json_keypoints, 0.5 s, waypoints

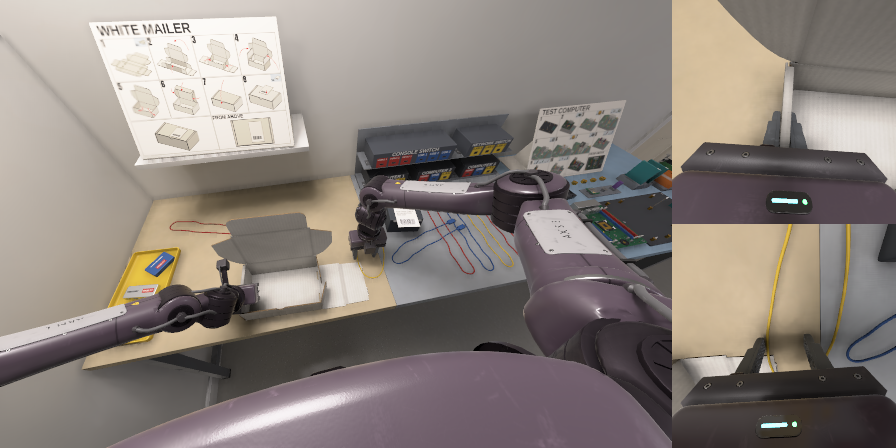R 495 -201 13, 0 0 -100, -8 -100 0, 56. L 454 188 22, 55 -5 -83, -8 -100 0, 9. Base. Camera 129 -18 687, 60 -14 -78, -22 -98 0
{"right": {"points": [495.1, -200.9, 132.8, 498.3, -163.4, 12.8, 492.0, -238.8, 12.9]}, "left": {"points": [388.5, 193.5, 122.5, 453.3, 173.3, 22.4, 455.7, 202.6, 22.4]}, "base": [0.0, 0.0, 0.000]}

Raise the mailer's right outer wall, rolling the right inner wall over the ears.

{"right": {"points": [484.2, -224.3, 147.7, 488.2, -185.9, 28.0, 481.1, -261.2, 27.5]}, "left": {"points": [384.2, 194.0, 111.8, 451.8, 173.6, 13.8, 454.2, 201.4, 13.7]}, "base": [-0.1, -0.4, 0.000]}
